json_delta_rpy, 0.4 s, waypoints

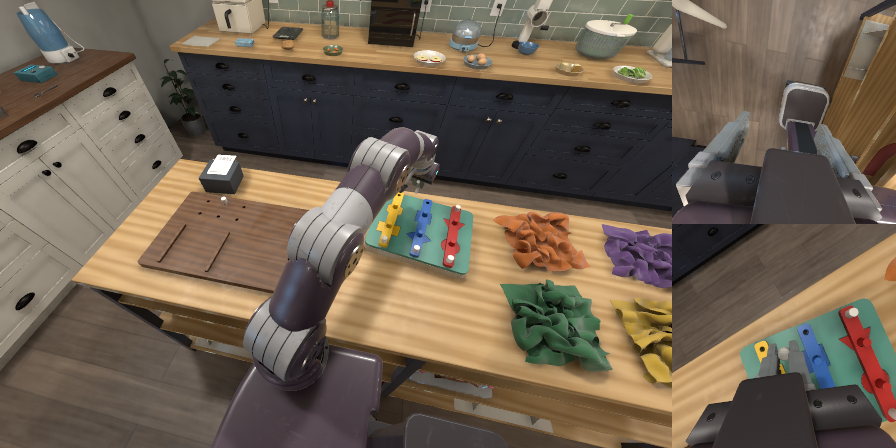R -174 -776 146, -17 -43 -89, -93 37 0, 16. L 315 231 187, 0 0 -100, 0 -100 0, 94. Base. Head -78 51. Camera -45 -76 752, 13 -61 -78, -98 -21 0

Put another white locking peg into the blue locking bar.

{"right": {"position": {"x": -51.7, "y": -8.4, "z": -32.0}, "rotation": {"roll": -0.4, "pitch": 0.4, "yaw": -4.7}, "grip": 0.10}, "left": {"position": {"x": 0.1, "y": 0.1, "z": 0.0}}, "base": {"forward": 0.3, "left": 0.0, "turn_left": 0.0}}
